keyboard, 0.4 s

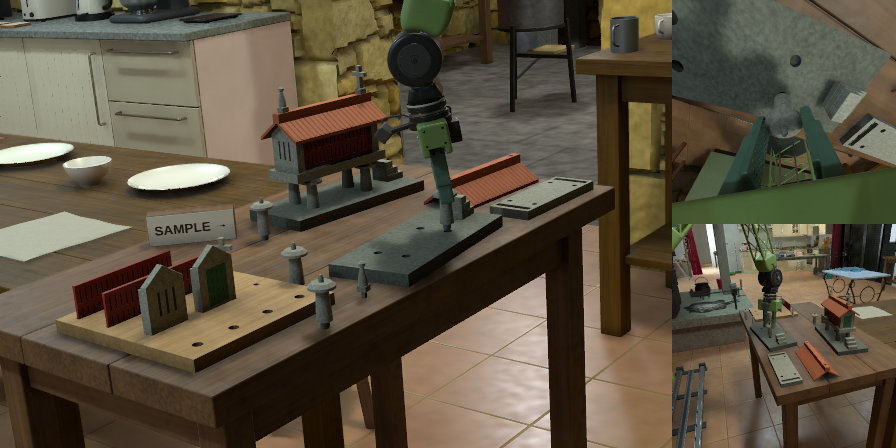R 142 490 1784, 14 99 0, 0 0 100, 38. Base. Camera 548, -2 28 96, 100 8 0

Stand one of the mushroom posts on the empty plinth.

> f10 x9
